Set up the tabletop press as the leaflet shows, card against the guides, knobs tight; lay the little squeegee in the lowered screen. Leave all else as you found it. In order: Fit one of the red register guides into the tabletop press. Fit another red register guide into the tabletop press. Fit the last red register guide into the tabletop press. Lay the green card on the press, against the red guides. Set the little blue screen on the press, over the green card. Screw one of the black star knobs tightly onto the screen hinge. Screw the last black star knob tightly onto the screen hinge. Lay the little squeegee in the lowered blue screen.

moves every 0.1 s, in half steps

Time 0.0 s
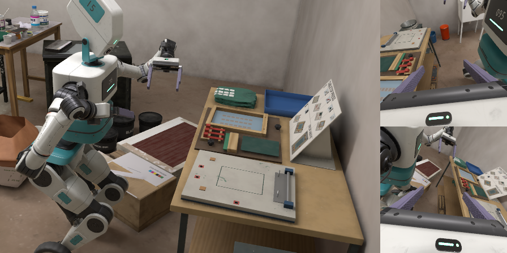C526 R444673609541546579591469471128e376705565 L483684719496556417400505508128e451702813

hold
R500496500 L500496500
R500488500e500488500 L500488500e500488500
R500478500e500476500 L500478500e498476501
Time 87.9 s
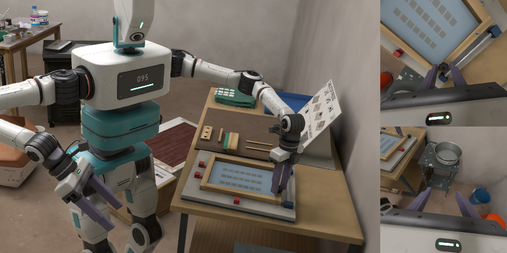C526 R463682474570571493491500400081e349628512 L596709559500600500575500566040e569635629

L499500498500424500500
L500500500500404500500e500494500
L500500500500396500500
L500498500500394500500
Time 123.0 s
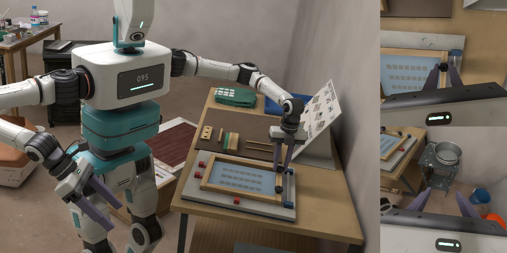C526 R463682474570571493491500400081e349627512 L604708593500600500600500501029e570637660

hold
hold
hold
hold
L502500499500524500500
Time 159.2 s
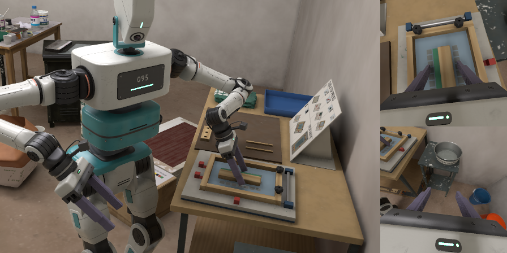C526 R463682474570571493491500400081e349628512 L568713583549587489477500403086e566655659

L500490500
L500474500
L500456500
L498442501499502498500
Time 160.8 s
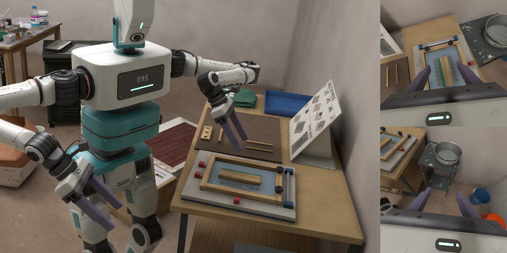C526 R463682474570571493491500400081e349628512 L563679584556581480467500406086e571635656

hold
hold
hold
hold
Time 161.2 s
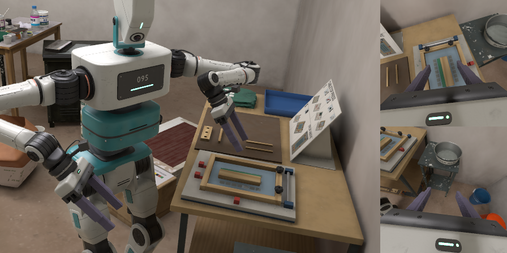C526 R463682474570571493491500400081e349628512 L563679584556581480467500406086e571635656

hold
hold
hold
hold
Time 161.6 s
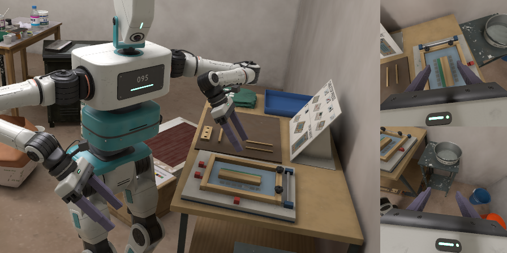C526 R463682474570571493491500400081e349628512 L563679584556581480467500406086e571635656

done
